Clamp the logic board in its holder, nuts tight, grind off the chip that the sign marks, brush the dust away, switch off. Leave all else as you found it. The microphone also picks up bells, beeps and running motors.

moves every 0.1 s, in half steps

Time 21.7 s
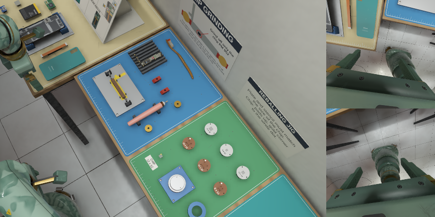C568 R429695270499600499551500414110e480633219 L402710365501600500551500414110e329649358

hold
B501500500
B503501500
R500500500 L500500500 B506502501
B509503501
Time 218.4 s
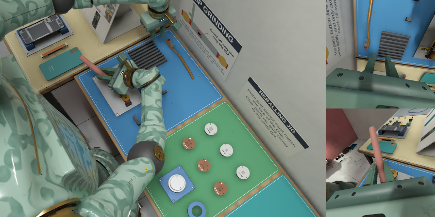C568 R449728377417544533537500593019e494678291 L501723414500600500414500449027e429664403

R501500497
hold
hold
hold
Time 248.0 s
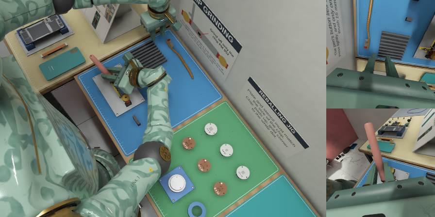C568 R454726377416544533537500593019e498677290 L501723414500600500414500449027e429664403

R501500497
R503500496
hold
hold
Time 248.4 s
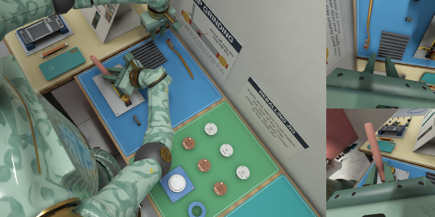C568 R454726376416544533537500593019e499677290 L501723414500600500414500449027e429664403

R499500498
hold
R501500497
hold
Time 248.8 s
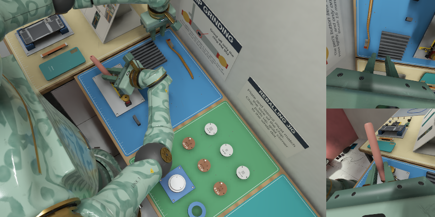C568 R454726376416544533537500593019e499677289 L501723414500600500414500449027e429664403

R501500497
hold
hold
hold
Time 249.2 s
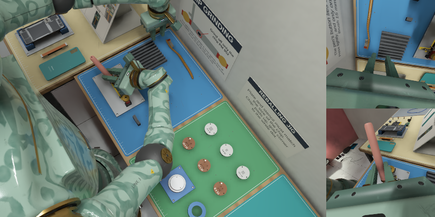C568 R454726376416544533537500593019e499677289 L501723414500600500414500449027e429664403

R497498499
R496500497
hold
R496500497
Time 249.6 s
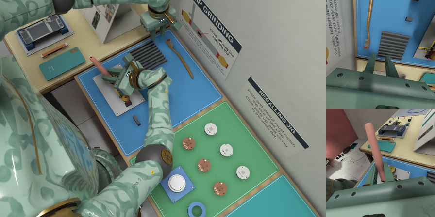C568 R454726375417544533537500593019e499678289 L501723414500600500414500449027e429664403

hold
R497498499
R497498499
R496500497
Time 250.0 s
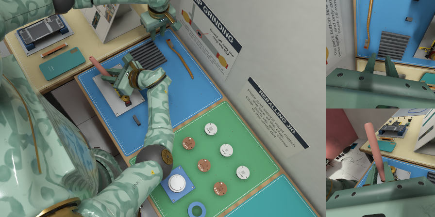C568 R453726375416544533537500593019e499678288 L501723414500600500414500449027e429664403

R496500497
hold
hold
hold
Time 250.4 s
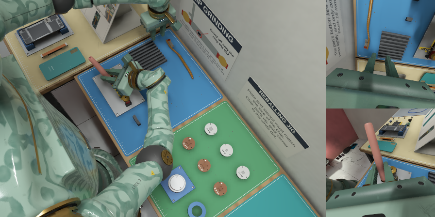C568 R453726375416544533537500593019e499678288 L501723414500600500414500449027e429664403

R501502497
R501500497
R501500497
hold
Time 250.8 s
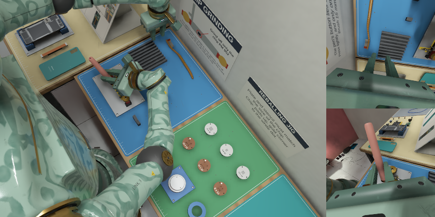C568 R453726374416544533537500593019e500678288 L501723414500600500414500449027e429664403

hold
R498496501
R498490505
R498488508
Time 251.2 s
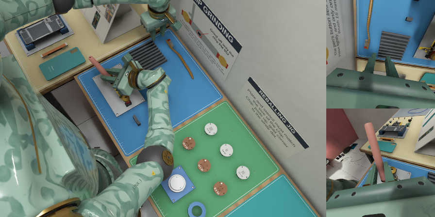C568 R453725375416544533537500593019e500678288 L501723414500600500414500449027e429664403

hold
R498496501
hold
hold
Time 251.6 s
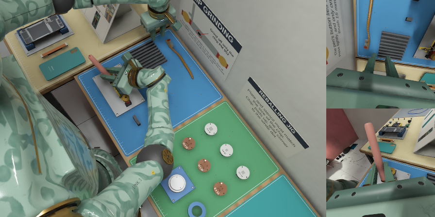C568 R453725376416544533537500593019e500677289 L501723414500600500414500449027e429664403

hold
hold
R477502508497500490500
R451506515492500482500
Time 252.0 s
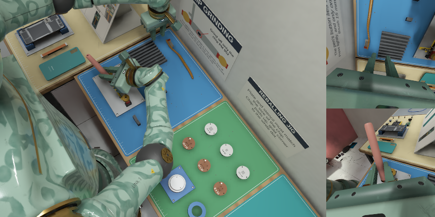C568 R450725377418548532537500593019e499677289 L501723414500600500414500449027e429664403

R436510522491500475500
R438516521491500475500
R448518517493500479500
R464518513494500485500
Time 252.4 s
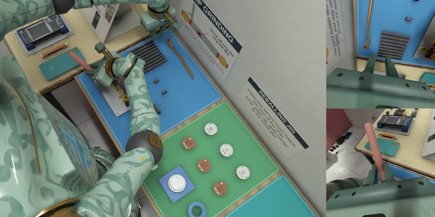C568 R438728381427562529537500593019e493674296 L501723414500600500414500449027e429664403

R481510506497502490500
hold
R500498500500500500500
hold
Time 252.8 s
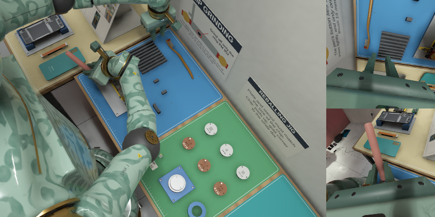C568 R437729381429564528537500593019e491673298 L501723414500600500414500449027e429664403

hold
hold
hold
hold
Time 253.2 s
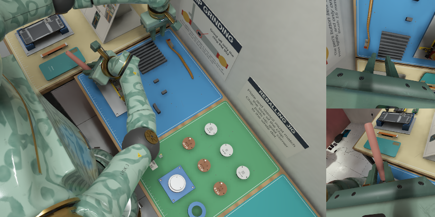C568 R437729381429564528537500593019e491673298 L501723414500600500414500449027e429664403

hold
hold
hold
hold
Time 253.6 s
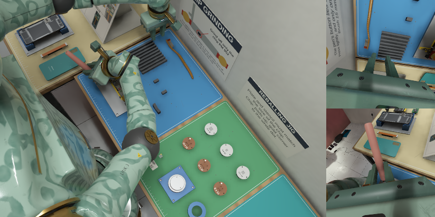C568 R437729381429564528537500593019e491673298 L501723414500600500414500449027e429664403

hold
hold
hold
hold
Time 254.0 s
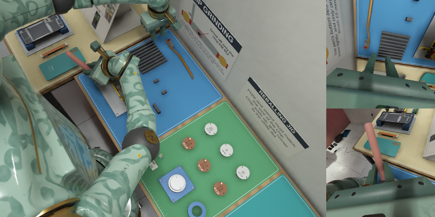C568 R437729381429564528537500593019e491673298 L501723414500600500414500449027e429664403

hold
hold
hold
hold
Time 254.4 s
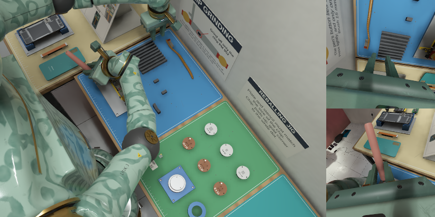C568 R437729381429564528537500593019e491673298 L501723414500600500414500449027e429664403

hold
hold
hold
hold
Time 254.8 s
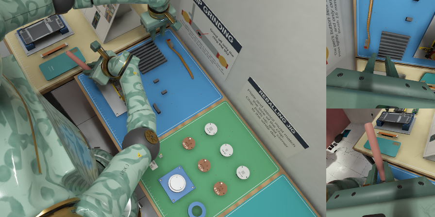C568 R437729381429564528537500593019e491673298 L501723414500600500414500449027e429664403

hold
hold
hold
hold
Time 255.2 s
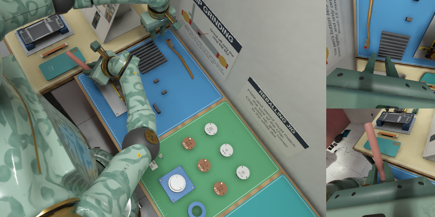C568 R437729381429564528537500593019e491673298 L501723414500600500414500449027e429664403

hold
hold
hold
hold
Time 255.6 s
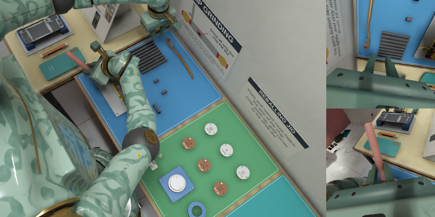C568 R437729381429564528537500593019e491673298 L501723414500600500414500449027e429664403

hold
hold
hold
hold
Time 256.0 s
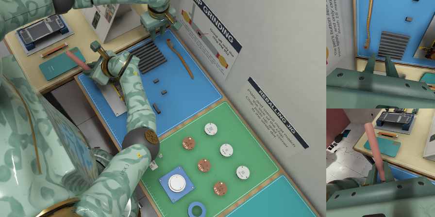C568 R437729381429564528537500593019e491673298 L501723414500600500414500449027e429664403

hold
hold
hold
hold
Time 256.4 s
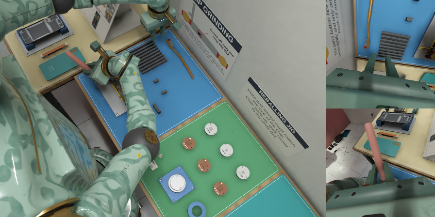C568 R437729381429564528537500593019e491673298 L501723414500600500414500449027e429664403

hold
hold
hold
hold
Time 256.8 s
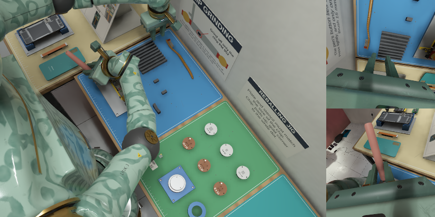C568 R437729381429564528537500593019e491673298 L501723414500600500414500449027e429664403

hold
hold
hold
hold
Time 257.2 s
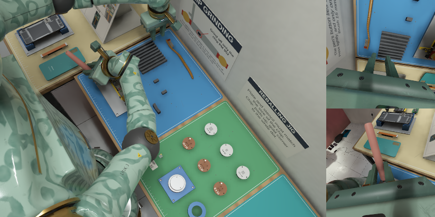C568 R437729381429564528537500593019e491673298 L501723414500600500414500449027e429664403

hold
hold
hold
hold
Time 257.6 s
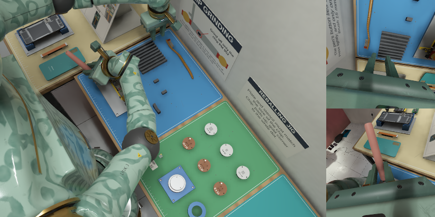C568 R437729381429564528537500593019e491673298 L501723414500600500414500449027e429664403

hold
hold
hold
hold
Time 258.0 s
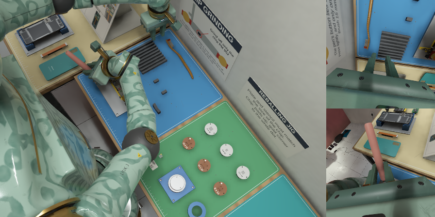C568 R437729381429564528537500593019e491673298 L501723414500600500414500449027e429664403

hold
hold
hold
hold
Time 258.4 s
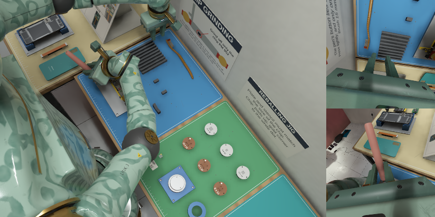C568 R437729381429564528537500593019e491673298 L501723414500600500414500449027e429664403

hold
hold
hold
hold
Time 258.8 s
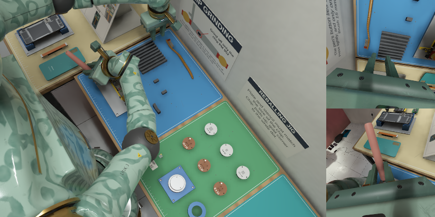C568 R437729381429564528537500593019e491673298 L501723414500600500414500449027e429664403

hold
hold
hold
hold
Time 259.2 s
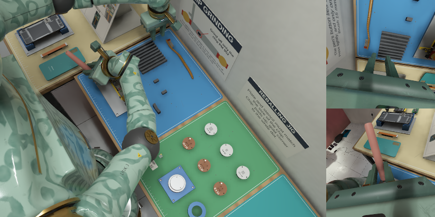C568 R437729381429564528537500593019e491673298 L501723414500600500414500449027e429664403

hold
hold
hold
hold
